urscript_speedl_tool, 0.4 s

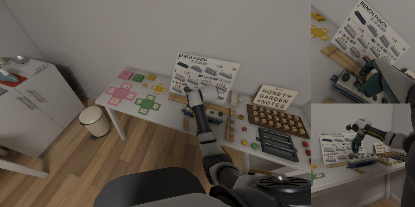R 268 596 505, 1 100 3, 35 -3 94, 23, tips 15 26 124, 25 64 125, 6 64 125, -10 42 56, -22 41 51. Base. Camera 1517, 0 77 64, 100 0 0

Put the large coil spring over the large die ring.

speedl(in_tool([-0.204, -0.010, 0.020, 0.00, 0.00, 0.00]), a=5)
rq_move(234)
set_thumb([0.000, 0.000, 0.000])
set_index([0.000, 0.000, 0.000])
set_middle([0.000, 0.000, 0.000])
set_ring([0.000, 0.000, 0.000])
set_little([0.000, 0.000, 0.000])
set_base([0.000, 0.000, 0.000])
